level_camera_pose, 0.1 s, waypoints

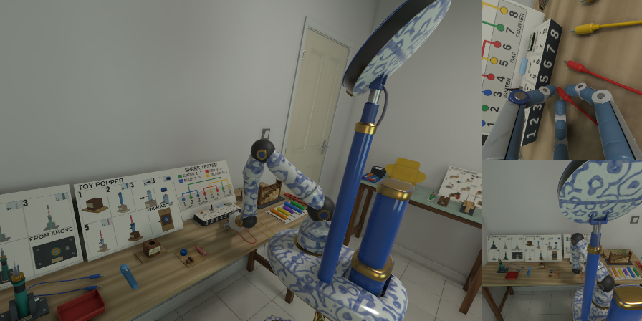R 36 694 1164, -27 56 79, 18 83 -53, 19, tips 0 -19 147, 15 7 146, -16 7 146. Base. Camera 711, 4 29 96, 99 -13 0
R509674541473556579518583447019t500500500i500500500m500500500 B500500500

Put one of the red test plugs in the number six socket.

R509675541474555579517583447026i502507502m499507502
